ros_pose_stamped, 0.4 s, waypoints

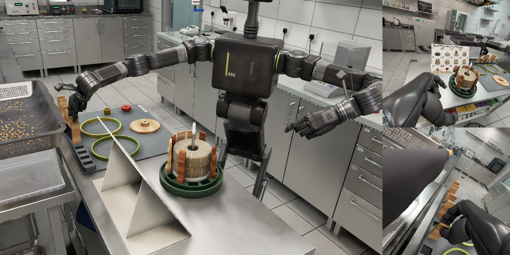R 547 -558 153, 12 -14 -98, -55 -84 5, 6, tips 15 34 125, 24 54 126, 6 56 126, -10 40 66, -21 39 60. L 431 317 292, -35 -62 -70, -87 49 0, 43, tips 15 -7 124, 15 -86 125, 6 -44 74, -10 -40 66, -22 -39 59. Base. Camera 1427 405 741, -81 -38 -45, -45 89 5
right_pose: {position: {x: 0.5466, y: -0.5581, z: 0.1534}, orientation: {x: 0.955, y: -0.282, z: 0.078, w: 0.050}}
right_gripper: {position: 0.0057}
right_thumb: {thumb_x: 0.0149, thumb_y: 0.0341, thumb_z: 0.1247}
right_index: {index_x: 0.0242, index_y: 0.0540, index_z: 0.1255}
right_middle: {middle_x: 0.0060, middle_y: 0.0557, middle_z: 0.1256}
right_ring: {ring_x: -0.0098, ring_y: 0.0401, ring_z: 0.0659}
right_little: {little_x: -0.0210, little_y: 0.0387, little_z: 0.0598}
left_pose: {position: {x: 0.4312, y: 0.3166, z: 0.2925}, orientation: {x: 0.465, y: -0.797, z: 0.194, w: 0.332}}
left_gripper: {position: 0.0431}
left_thumb: {thumb_x: 0.0151, thumb_y: -0.0068, thumb_z: 0.1240}
left_index: {index_x: 0.0151, index_y: -0.0862, index_z: 0.1253}
left_middle: {middle_x: 0.0062, middle_y: -0.0436, middle_z: 0.0741}
left_ring: {ring_x: -0.0100, ring_y: -0.0403, ring_z: 0.0657}
left_little: {little_x: -0.0216, little_y: -0.0389, little_z: 0.0594}
base: {forward: 0.0000, left: 0.0000, turn_left: 0.000}

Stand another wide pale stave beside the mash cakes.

right_pose: {position: {x: 0.5520, y: -0.5041, z: 0.1962}, orientation: {x: 0.976, y: -0.202, z: 0.074, w: 0.025}}
right_gripper: {position: 0.0000}
right_thumb: {thumb_x: 0.0174, thumb_y: 0.0562, thumb_z: 0.1158}
right_index: {index_x: 0.0207, index_y: 0.0419, index_z: 0.1212}
right_middle: {middle_x: 0.0055, middle_y: 0.0475, middle_z: 0.1206}
right_ring: {ring_x: -0.0098, ring_y: 0.0400, ring_z: 0.0608}
right_little: {little_x: -0.0200, little_y: 0.0387, little_z: 0.0564}
left_pose: {position: {x: 0.4309, y: 0.3167, z: 0.2926}, orientation: {x: 0.465, y: -0.797, z: 0.193, w: 0.332}}
left_gripper: {position: 0.0427}
left_thumb: {thumb_x: 0.0151, thumb_y: -0.0069, thumb_z: 0.1240}
left_index: {index_x: 0.0152, index_y: -0.0861, index_z: 0.1253}
left_middle: {middle_x: 0.0062, middle_y: -0.0436, middle_z: 0.0742}
left_ring: {ring_x: -0.0100, ring_y: -0.0403, ring_z: 0.0655}
left_little: {little_x: -0.0214, little_y: -0.0389, little_z: 0.0595}
